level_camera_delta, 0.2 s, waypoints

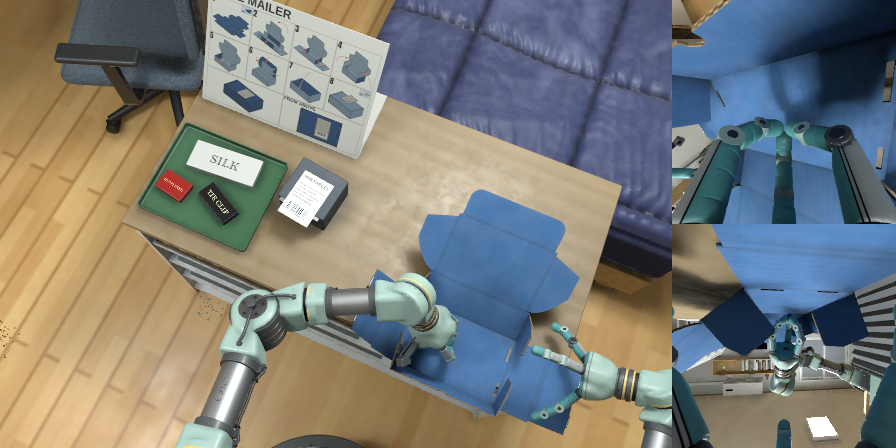R 395 1226 144, -87 40 29, -47 -46 -76, 142, tips 0 -109 127, 95 55 129, -94 55 129. L 230 1282 187, 42 88 -22, -89 45 11, 2, tips 0 10 144, 8 -5 144, -7 -4 144. Base. Camera 2052, 0 94 34, 100 0 0

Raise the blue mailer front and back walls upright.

R496503502500500500500t500500500i501500500m499501499 L500500499500500500510t500505502i504498503m494497503 B500500500
